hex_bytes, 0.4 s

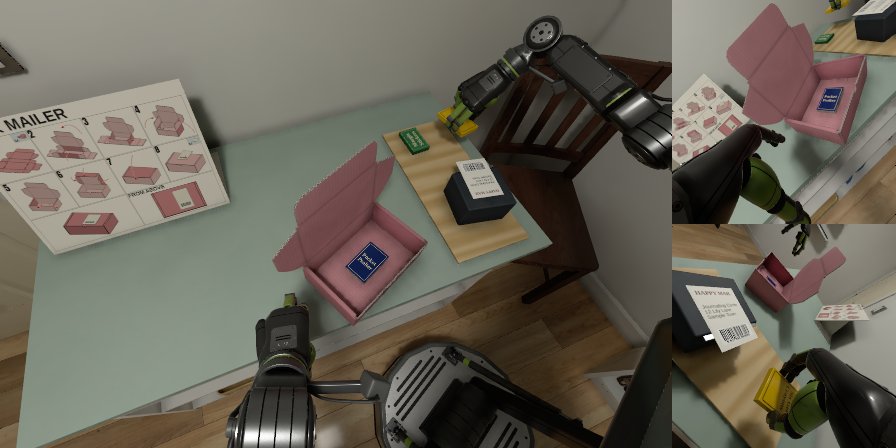R 328 552 616, -11 98 18, -85 0 -52, 49, tips 16 15 125, 23 80 125, 7 79 125, -10 41 57, -22 41 52. L -56 536 79, 0 100 0, 16 0 -99, 96, tips 15 13 123, 24 -104 125, 6 -106 126, -10 -40 66, -22 -39 60. Base. Camera 1471, 0 87 49, 100 0 0

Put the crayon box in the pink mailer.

9E6AD17717E080B760A3C8008008008008008008008008008008008007F98157EE8037FC800800800800000800800800800800800800800800800800800800800800800800800
